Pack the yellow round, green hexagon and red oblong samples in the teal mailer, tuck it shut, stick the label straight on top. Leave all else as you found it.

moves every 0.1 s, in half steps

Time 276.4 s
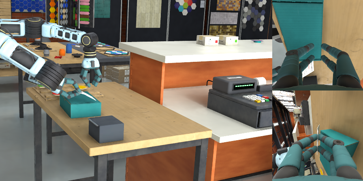C514 R436619716585539536464592485000t519495631i519506631m481504630r481493630e422584629 L450617747505600502593495537016t519516631i519483631m481484631r481517631e374552768

R459496638496502510500
R462496627497502508500
R468496604497502508500
R475498575
R482498548
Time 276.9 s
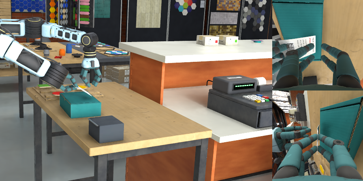C514 R430619741583545533459589483000t519495631i519506631m481504630r481493630e420588656 L450617747505600502593495537016t519516631i519483631m481484631r481517631e374552768

R490498527
hold
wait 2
R499500499
hold
hold
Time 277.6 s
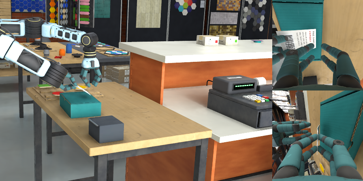C514 R429618744583545533458589483000t519495631i519506631m481504630r481493630e419589659 L450617747505600502593495537016t519516631i519483631m481484631r481517631e374552768

hold
hold
R499500499
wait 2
R493512499 L494510506
R486526500500502500500 L490522513
R486534500 L487534518
R489536500 L486538522
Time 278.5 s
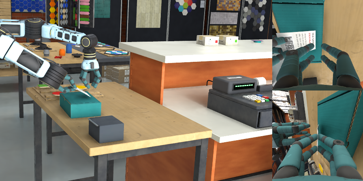C514 R427622744583545533458589484000t519495631i519506631m481504630r481493630e418590659 L450620749505600502593495537016t519516631i519483631m481484631r481517631e374553770

R494534500 L486536522
R496532499 L487534518
R499522499 L491536511
L494540506
L496540501
